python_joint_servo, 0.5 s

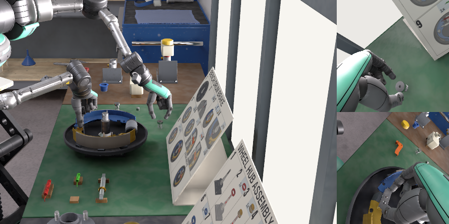R joints 64 18 -66 88 90 -80 -59, 406 67 101, 2 0 -100, -49 87 -1, 17, tips 15 23 124, 15 68 125, 6 44 73, -10 40 64, -21 39 58. L joints 102 57 -124 96 49 -54 90, 560 333 49, -1 -1 -100, -88 -48 1, 16, tips 15 -25 124, 15 -69 125, 6 -43 74, -10 -40 66, -22 -39 60. Torso joints 273. Base. Camera 1339 -1214 800, -40 83 -39, 90 44 2
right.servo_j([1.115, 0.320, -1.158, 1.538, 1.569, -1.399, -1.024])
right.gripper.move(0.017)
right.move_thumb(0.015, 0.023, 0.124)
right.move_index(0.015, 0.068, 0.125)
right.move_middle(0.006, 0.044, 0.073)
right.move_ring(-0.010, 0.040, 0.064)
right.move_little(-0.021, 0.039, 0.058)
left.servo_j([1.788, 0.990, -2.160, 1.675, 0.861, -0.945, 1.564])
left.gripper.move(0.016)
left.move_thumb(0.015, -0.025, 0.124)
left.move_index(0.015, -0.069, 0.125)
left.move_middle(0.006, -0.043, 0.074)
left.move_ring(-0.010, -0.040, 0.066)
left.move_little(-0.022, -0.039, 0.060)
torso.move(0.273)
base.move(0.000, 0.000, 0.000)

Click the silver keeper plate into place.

right.servo_j([1.113, 0.320, -1.158, 1.535, 1.570, -1.404, -1.024])
right.gripper.move(0.001)
right.move_thumb(0.016, 0.036, 0.122)
right.move_index(0.016, 0.058, 0.123)
right.move_middle(0.006, 0.044, 0.067)
right.move_ring(-0.010, 0.040, 0.059)
right.move_little(-0.020, 0.040, 0.055)
left.servo_j([1.790, 0.989, -2.159, 1.673, 0.864, -0.946, 1.561])
left.gripper.move(0.017)
left.move_thumb(0.015, -0.024, 0.125)
left.move_little(-0.021, -0.038, 0.059)
torso.move(0.272)
